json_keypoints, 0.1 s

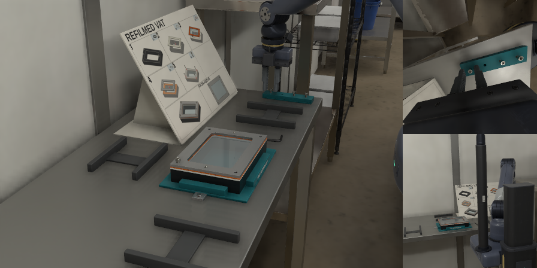R 543 -286 894, 0 -1 -100, -100 4 -1, 22. Base. Camera 220 1150 1382, 33 -85 -40, -94 -35 -1
{"arm": {"points": [542.3, -285.5, 1014.0, 564.1, -287.0, 894.1, 521.7, -285.2, 893.9]}, "base": [0.0, 0.0, 0.000]}

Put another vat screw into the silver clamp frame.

{"arm": {"points": [542.0, -285.5, 1014.3, 552.8, -286.6, 894.3, 532.4, -285.7, 894.2]}, "base": [0.0, -0.2, 0.000]}
